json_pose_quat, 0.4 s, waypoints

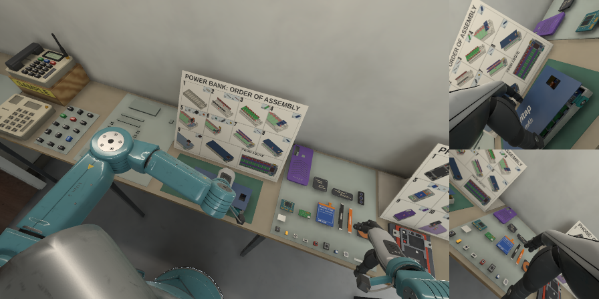R 400 -430 1007, 0 0 -100, 100 0 0, 96, tips 15 -12 123, 21 106 124, 4 106 125. L 470 -17 912, 0 27 -96, -100 7 2, 50, tips 15 -3 125, 16 -91 125, 6 -45 63. Base. Camera 202 -95 1620, 50 13 -86, 33 -94 5
{"right": {"position": [0.400, -0.430, 1.007], "rotation": [0.001, 0.707, 0.707, 0.001], "gripper": 0.096, "thumb": [0.015, -0.012, 0.123], "index": [0.021, 0.106, 0.124], "middle": [0.004, 0.106, 0.125]}, "left": {"position": [0.470, -0.017, 0.912], "rotation": [0.092, -0.674, 0.726, 0.098], "gripper": 0.050, "thumb": [0.015, -0.003, 0.125], "index": [0.016, -0.091, 0.125], "middle": [0.006, -0.045, 0.063]}, "base": [0.000, 0.000, 0.000]}

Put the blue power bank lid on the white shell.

{"right": {"position": [0.400, -0.430, 1.006], "rotation": [0.000, 0.707, 0.707, 0.000]}, "left": {"position": [0.470, -0.017, 0.902], "rotation": [0.095, -0.672, 0.727, 0.099], "gripper": 0.035, "thumb": [0.015, -0.016, 0.125], "index": [0.015, -0.078, 0.126]}, "base": [0.000, 0.001, 0.000]}
